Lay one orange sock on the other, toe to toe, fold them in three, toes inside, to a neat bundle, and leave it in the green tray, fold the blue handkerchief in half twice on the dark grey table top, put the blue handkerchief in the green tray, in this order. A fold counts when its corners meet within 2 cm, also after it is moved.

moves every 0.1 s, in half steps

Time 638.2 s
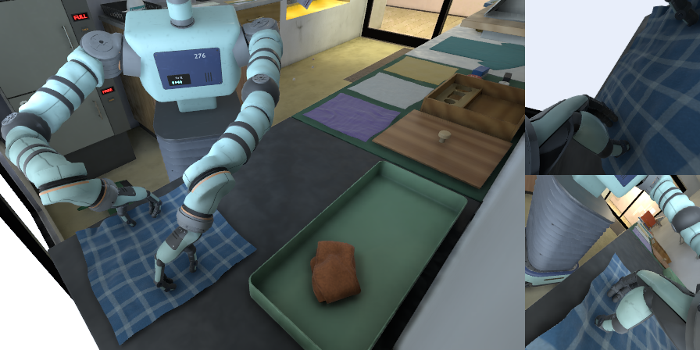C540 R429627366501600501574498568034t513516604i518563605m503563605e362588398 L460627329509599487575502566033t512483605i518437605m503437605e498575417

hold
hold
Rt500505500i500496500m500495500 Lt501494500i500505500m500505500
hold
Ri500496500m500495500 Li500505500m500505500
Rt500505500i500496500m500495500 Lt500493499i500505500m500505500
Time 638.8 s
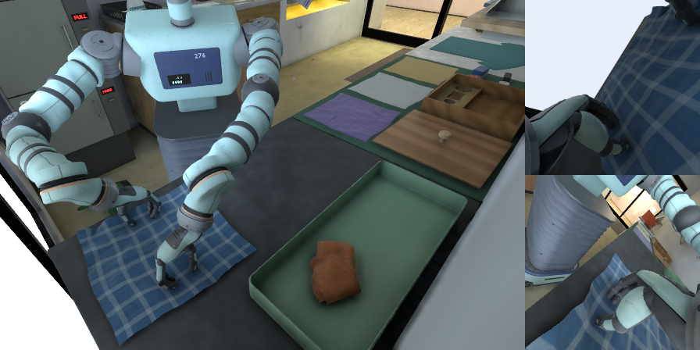C540 R429627366501600500574499568028t513517605i518559605m503558605e362588398 L460627329509599487575502566027t512482605i518442605m503442605e498575417

Rt500505500i500496500m500495500 Li500505500m500505500
Rt500505500i500496500m500495500 Lt500493499i500505500m500505500
Rt500506500i500496500m500495500 Lt501494500i500505500m500505500
Rt500506500i500496500m500495500 Li500505500m500505500
Rt500501500i500495500m500495500 Lt501496500i500505500m500505500
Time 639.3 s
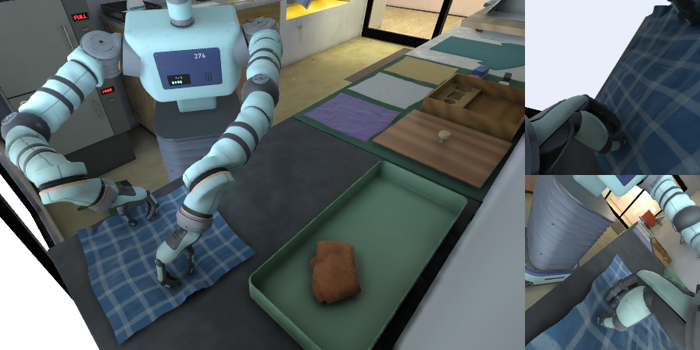C540 R429627366501600500574499568019t512521605i518553605m503551605e362588398 L460627329508599487575503566015t512476605i518447606m503449605e498575417

Ri500495500m500495500 Lt501495500i500506500m500505500
Ri500495500m500495500 Lt500494500i500507500m500505500
Ri500495500m500495500 Lt500495500i500508499m500505500
Ri500495500m500495500 Lt500495500i500510499m500505500
Ri500495500m500495500 Lt500495500i500509498m500505500
